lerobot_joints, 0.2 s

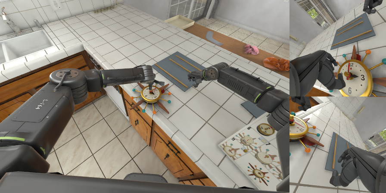R joints 67 43 -82 69 74 -39 5, 650 -250 125, 0 0 -100, 92 39 0, 15, tips 14 20 91, 14 58 92, 5 36 62, -9 34 55, -18 32 50. L joints 74 14 -98 72 43 -54 67, 620 -6 124, 0 0 -100, -98 17 0, 15, tips 14 -20 91, 14 -59 91, 5 -36 62, -8 -33 55, -18 -33 50. Torso joints 932. Base. Head 4 53. Camera 129 3 673, 59 4 -80, 6 -100 0
{"right_j1.pos": 66.8, "right_j2.pos": 42.8, "right_j3.pos": -82.4, "right_j4.pos": 68.5, "right_j5.pos": 74.1, "right_j6.pos": -39.1, "right_j7.pos": 4.9, "right_grip.pos": 19, "right_thumb_x.pos": 14.2, "right_thumb_y.pos": 19.6, "right_thumb_z.pos": 90.8, "right_index_x.pos": 14.4, "right_index_y.pos": 58.4, "right_index_z.pos": 91.7, "right_middle_x.pos": 5.3, "right_middle_y.pos": 36.5, "right_middle_z.pos": 62.0, "right_ring_x.pos": -8.7, "right_ring_y.pos": 33.5, "right_ring_z.pos": 55.5, "right_little_x.pos": -18.1, "right_little_y.pos": 32.3, "right_little_z.pos": 50.2, "left_j1.pos": 74.4, "left_j2.pos": 13.7, "left_j3.pos": -98.3, "left_j4.pos": 72.3, "left_j5.pos": 43.3, "left_j6.pos": -54.4, "left_j7.pos": 67.3, "left_grip.pos": 18, "left_thumb_x.pos": 14.0, "left_thumb_y.pos": -20.2, "left_thumb_z.pos": 90.6, "left_index_x.pos": 14.0, "left_index_y.pos": -58.8, "left_index_z.pos": 91.4, "left_middle_x.pos": 5.0, "left_middle_y.pos": -36.4, "left_middle_z.pos": 62.2, "left_ring_x.pos": -8.3, "left_ring_y.pos": -33.3, "left_ring_z.pos": 55.4, "left_little_x.pos": -17.9, "left_little_y.pos": -32.7, "left_little_z.pos": 49.9, "t1.pos": 932.3, "forward.pos": 0.0, "left.pos": 0.0, "turn_left.pos": 0.0, "pan.pos": 3.6, "tilt.pos": 53.4}

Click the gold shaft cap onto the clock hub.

{"right_j1.pos": 66.9, "right_j2.pos": 42.8, "right_j3.pos": -82.4, "right_j4.pos": 68.6, "right_j5.pos": 74.0, "right_j6.pos": -39.2, "right_j7.pos": 5.0, "right_grip.pos": 19, "right_thumb_x.pos": 14.3, "right_thumb_y.pos": 19.7, "right_thumb_z.pos": 90.8, "right_index_x.pos": 13.6, "right_index_y.pos": 58.8, "right_index_z.pos": 91.0, "right_middle_x.pos": 5.3, "right_middle_y.pos": 36.5, "right_middle_z.pos": 62.0, "right_ring_x.pos": -8.8, "right_ring_y.pos": 33.5, "right_ring_z.pos": 55.5, "right_little_x.pos": -17.8, "right_little_y.pos": 32.3, "right_little_z.pos": 50.4, "left_j1.pos": 74.5, "left_j2.pos": 17.6, "left_j3.pos": -98.4, "left_j4.pos": 75.2, "left_j5.pos": 43.2, "left_j6.pos": -53.5, "left_j7.pos": 66.6, "left_grip.pos": 27, "left_thumb_x.pos": 13.0, "left_thumb_y.pos": -14.2, "left_thumb_z.pos": 90.6, "left_index_x.pos": 13.0, "left_index_y.pos": -64.3, "left_index_z.pos": 91.4, "left_middle_x.pos": 4.7, "left_middle_y.pos": -36.4, "left_middle_z.pos": 61.6, "left_ring_x.pos": -8.4, "left_ring_y.pos": -33.4, "left_ring_z.pos": 54.8, "left_little_x.pos": -17.8, "left_little_y.pos": -32.3, "left_little_z.pos": 49.8, "t1.pos": 932.3, "forward.pos": 0.0, "left.pos": -0.1, "turn_left.pos": 0.0, "pan.pos": 3.7, "tilt.pos": 53.3}
